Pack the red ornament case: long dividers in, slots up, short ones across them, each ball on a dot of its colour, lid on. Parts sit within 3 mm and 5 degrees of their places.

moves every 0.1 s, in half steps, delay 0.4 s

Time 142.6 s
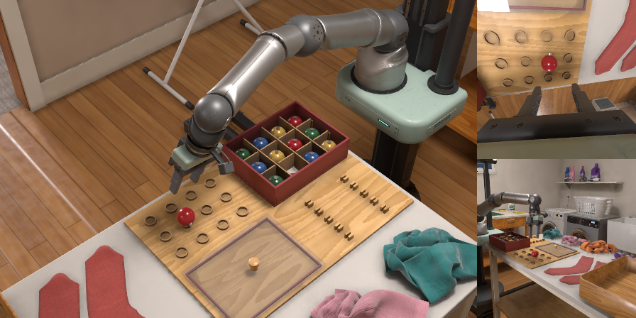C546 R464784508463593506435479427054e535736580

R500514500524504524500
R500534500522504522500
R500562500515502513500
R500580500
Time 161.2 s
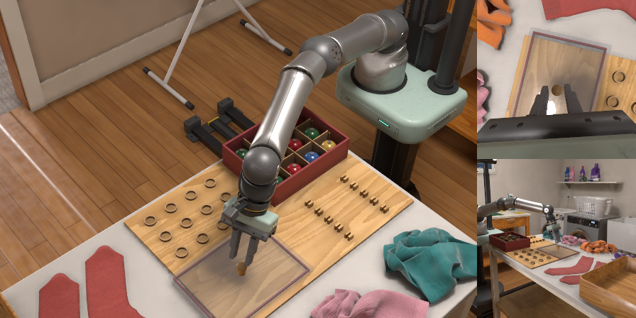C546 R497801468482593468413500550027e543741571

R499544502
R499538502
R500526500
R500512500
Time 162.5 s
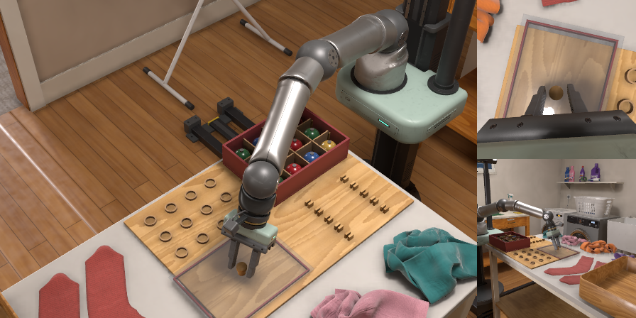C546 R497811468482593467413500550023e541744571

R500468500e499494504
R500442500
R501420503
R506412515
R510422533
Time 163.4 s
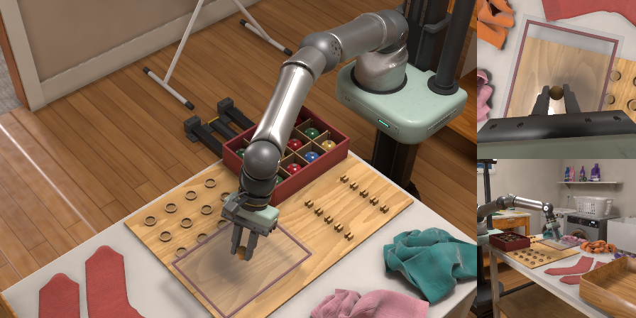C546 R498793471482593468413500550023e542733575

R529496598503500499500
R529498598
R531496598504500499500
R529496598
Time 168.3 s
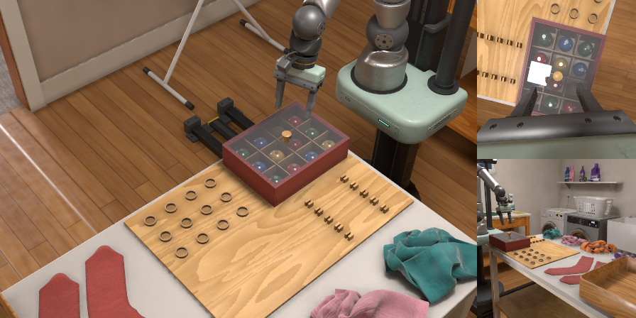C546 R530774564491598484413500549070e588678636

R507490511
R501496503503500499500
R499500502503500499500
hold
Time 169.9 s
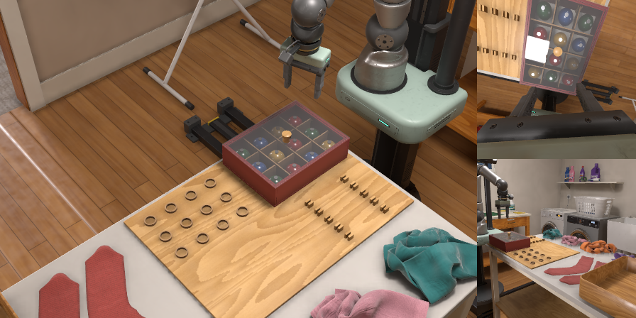C546 R534767570500600500413500549070e588678636

done
